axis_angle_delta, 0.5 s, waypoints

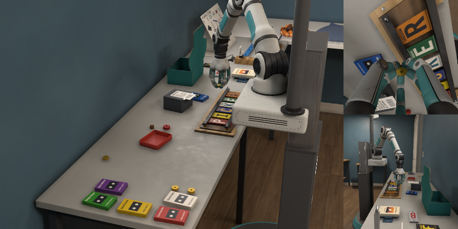R 388 -462 104, 1 0 -100, -13 99 0, 21, tips 0 -16 147, 17 -6 147, 12 16 147, -11 16 147, -16 -5 146. Base. Camera -227 1961 1078, 31 -85 -42, -94 -34 -1

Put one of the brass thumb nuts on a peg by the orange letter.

position: -1.9 -10.5 0.0; rotation: -0.04 0.04 1.00 5.8; gripper: 0.7; thumb: 0.0 1.4 -0.8; index: -1.7 0.9 -1.1; middle: -1.3 -1.7 -1.2; ring: 1.5 -1.4 -1.2; little: 1.6 0.2 -0.9
base: 0.0 0.0 0.0
